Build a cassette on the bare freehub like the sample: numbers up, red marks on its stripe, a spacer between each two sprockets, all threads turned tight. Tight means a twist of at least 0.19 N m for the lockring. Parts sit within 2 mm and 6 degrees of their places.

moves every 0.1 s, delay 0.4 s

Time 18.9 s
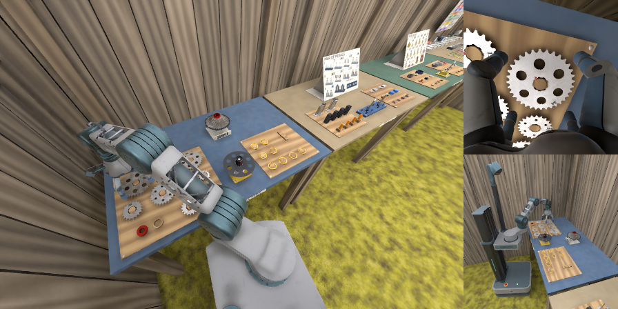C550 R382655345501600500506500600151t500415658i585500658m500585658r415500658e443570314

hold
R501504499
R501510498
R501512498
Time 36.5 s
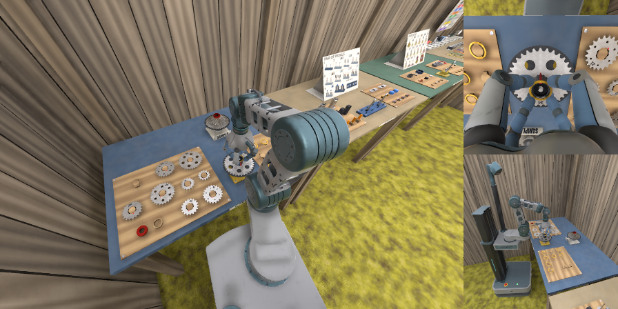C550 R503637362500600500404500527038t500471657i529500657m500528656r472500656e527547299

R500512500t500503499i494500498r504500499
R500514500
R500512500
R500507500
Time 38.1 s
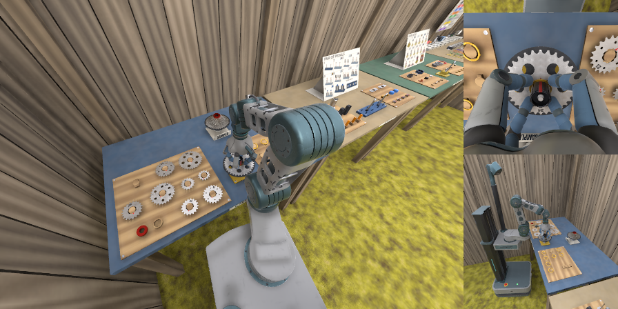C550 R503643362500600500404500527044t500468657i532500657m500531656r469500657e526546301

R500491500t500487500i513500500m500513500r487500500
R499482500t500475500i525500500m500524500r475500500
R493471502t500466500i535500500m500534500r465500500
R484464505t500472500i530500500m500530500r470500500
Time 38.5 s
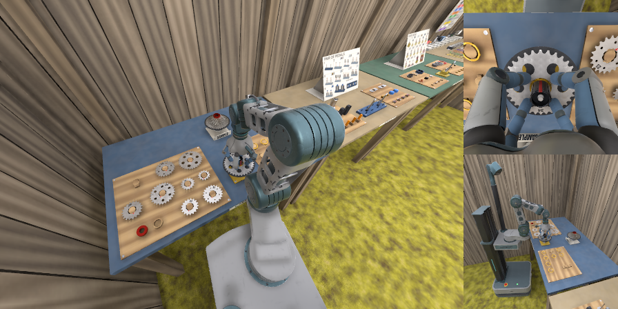C550 R503643362500600500404500527054t500463657i536500657m500537657r464500657e526546301

R470469508499499500500
R457479511
R449491514
R447501515
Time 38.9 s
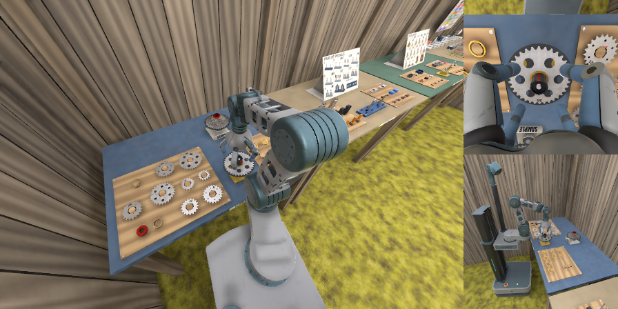C550 R501633363500600501404500527109t500434658i563500658m500563658r437500658e527547299

R447510515500499500500i501500500
R448516514
R449521514
R451525513
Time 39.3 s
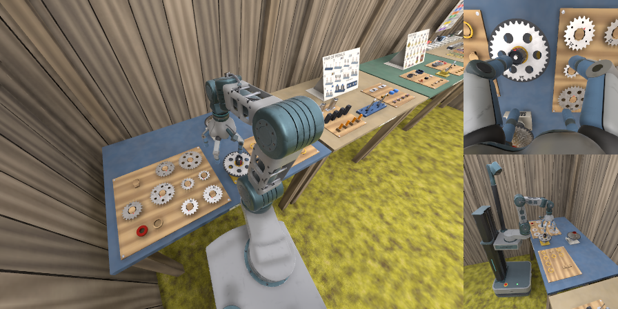C550 R482626368500600500403500526133t500424657i576500657m500576658r424500658e519546305

R454530513501499501500
R457534512
R464538510
R472539508
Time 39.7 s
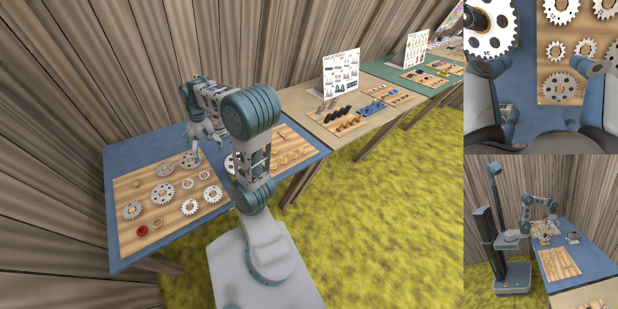C550 R460633374501600499403501525134t500424657i577500657m500576658r424500657e504546318

R484532505
R494523502
R499512501
R500504500
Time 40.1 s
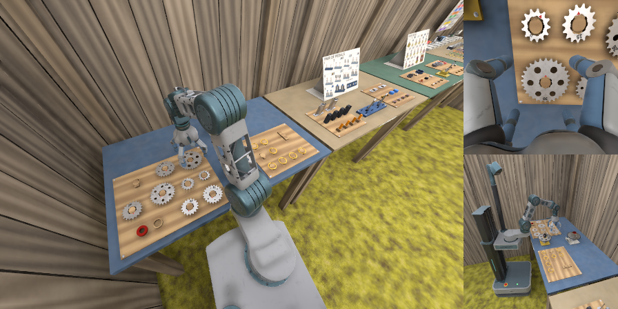C550 R443648378501600499403501524134t500424657i577500657m500576658r424500657e488552329

hold
R501500500
hold
hold
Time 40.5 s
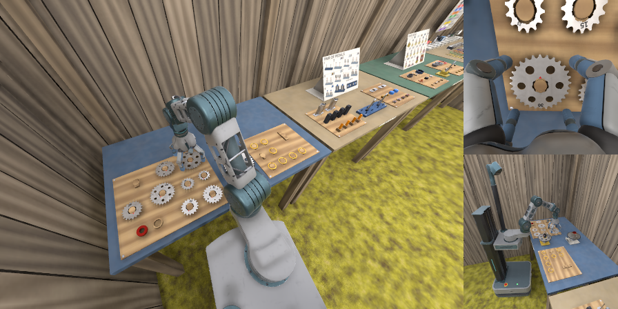C550 R440656379500600500403500524134t500424657i577500657m500576658r424500657e482556333

R501505500
R501510500
R500513500
R500512500
R500508500
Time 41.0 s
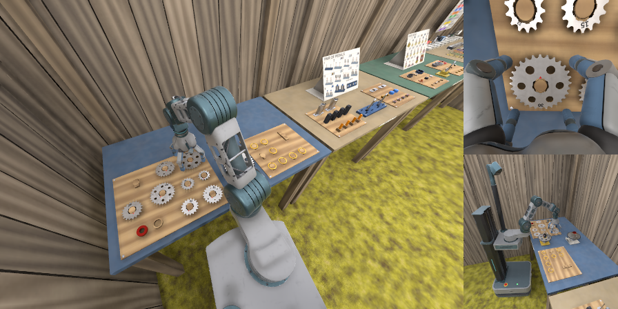C550 R440656379500600500403500524134t500424657i577500657m500576658r424500657e482556333

hold
hold
hold
Rt500511500i488500500m500489500r511500500
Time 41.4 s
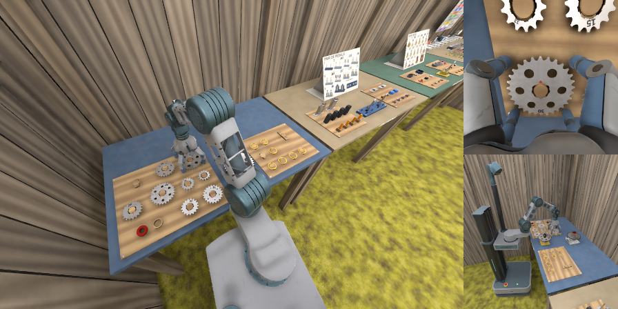C550 R440661379500600500403500524134t500424657i577500657m500576658r424500657e481557335

Rt500503501i495500501m500495501r505500501
Rt500506501i490500501m500490501r510500501
Rt500506500i491500500m500491500r509500500
R501497500i491500500
R501489500m500493500
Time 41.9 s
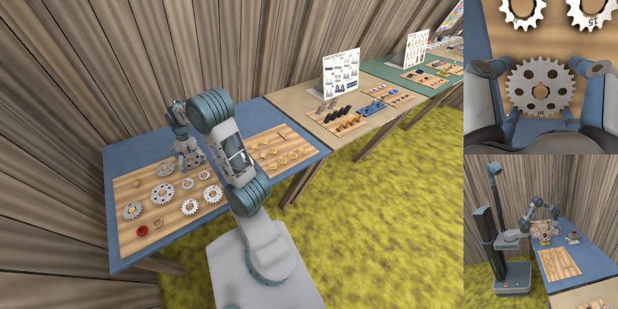C550 R440662380500600500403500524125t500428657i572500657m500573658r428500658e481557335

R501476500
R502464499
R510458497
R524459494
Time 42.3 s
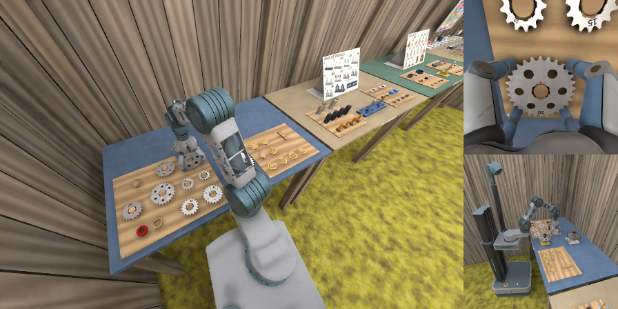C550 R440661379500600500403500524119t500431658i569500658m500569658r431500658e481557335

R537464490
R545471488
R549477486499501500500
R551482486
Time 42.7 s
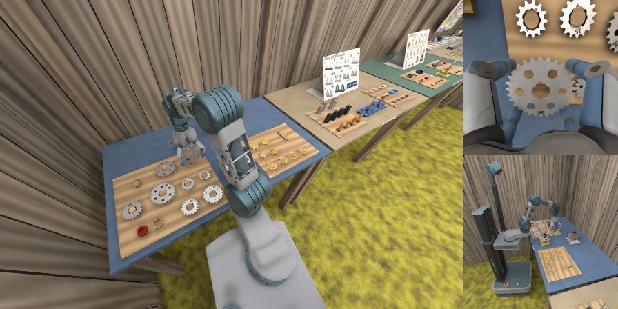C550 R443645378500600500403500524119t500431657i569500658m500569658r431500658e486553330

R552486486499501499500
R553490485
R554493485500501499500
R554496485
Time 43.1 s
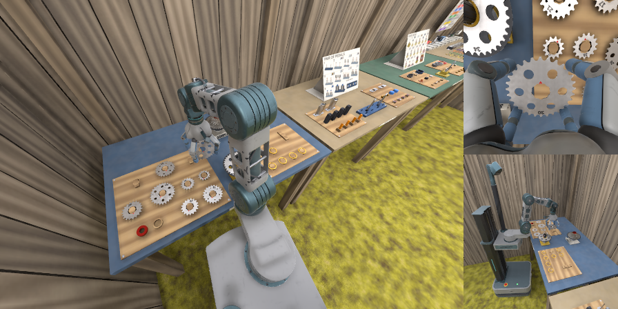C550 R463633373499600500403499525119t500431657i569500658m500569658r431500658e502547319

R551502486
R545508488
R533512491499501499500
R517514496
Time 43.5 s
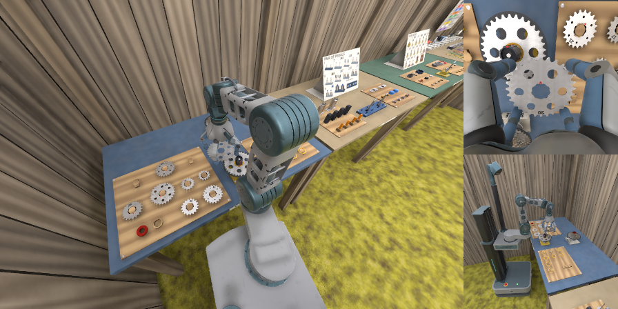C550 R483630368500600501404499526119t500431657i569500658m500569658r431500658e518546307

R505512499
R501506500
R500501499500500500500
hold
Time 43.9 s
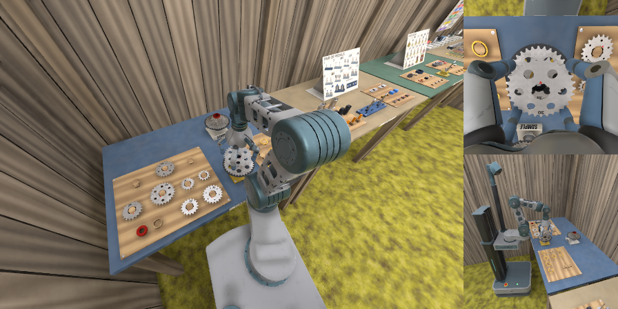C550 R502633362500600500404500527119t500431657i569500658m500569658r431500658e527547298

hold
R500501501
R500503501
R500503500
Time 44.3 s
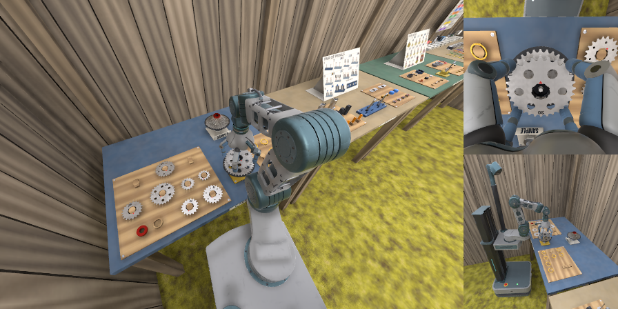C550 R503636362500600500404500527119t500431657i569500658m500569658r431500658e527547298

R500503500
hold
hold
hold
R500500499
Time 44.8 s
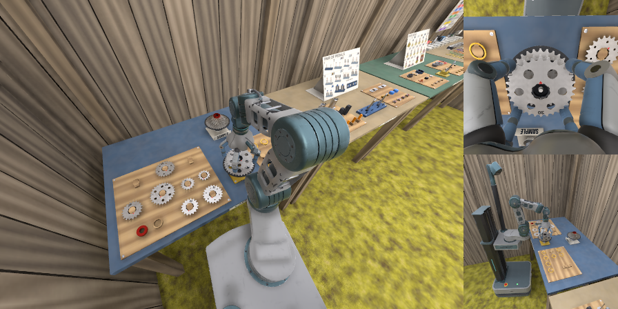C550 R503637362500600500404500527119t500431657i569500658m500569658r431500658e527547299

hold
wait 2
R501500500
hold
R500500501
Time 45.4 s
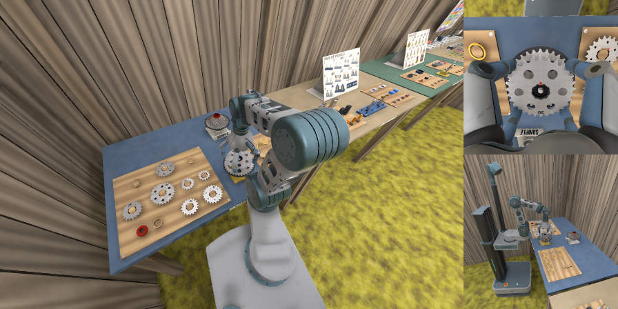C550 R503637362500600500404500527119t500431657i569500658m500569658r431500658e527547299

R499500500
hold
R500499499
hold
R501500499
hold
R500500500
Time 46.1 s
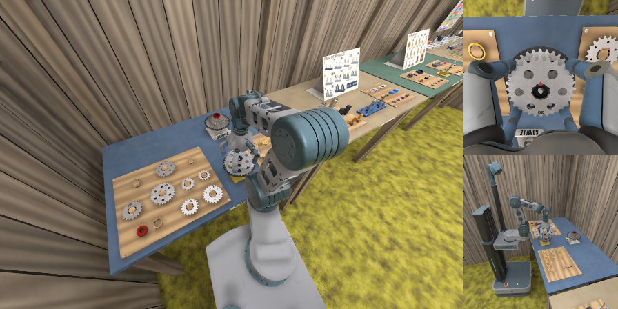C550 R503637362500600500404500527119t500431657i569500658m500569658r431500657e527547299

hold
Ri493501500r508501500
hold
Ri493501500r508501500
R500500500i493501501r508501501
R500505500i493501501r507501501
